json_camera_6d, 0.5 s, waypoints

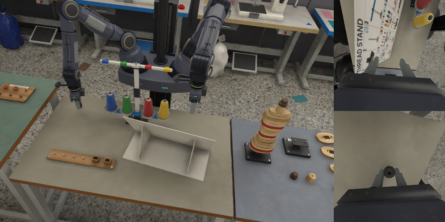R -507 -36 1481, -6 71 70, -12 -70 70, 31. L 117 -23 1150, -6 71 70, 14 -69 71, 60. Base. Camera 1099, 6 -71 -70
{"right": {"position": [-0.507, -0.036, 1.481], "rotation": [-0.991, 0.038, -0.127, -0.117, -0.702, 0.703], "gripper": 0.031}, "left": {"position": [0.117, -0.023, 1.150], "rotation": [-0.988, -0.143, 0.063, 0.144, -0.688, 0.711], "gripper": 0.060}, "base": [0.000, 0.000, 0.000]}

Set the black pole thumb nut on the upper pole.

{"right": {"position": [-0.494, -0.175, 1.346], "rotation": [-0.991, 0.038, -0.127, -0.117, -0.702, 0.703], "gripper": 0.000}, "left": {"position": [0.117, -0.023, 1.150], "rotation": [-0.988, -0.143, 0.062, 0.144, -0.689, 0.710], "gripper": 0.060}, "base": [0.000, 0.000, 0.000]}
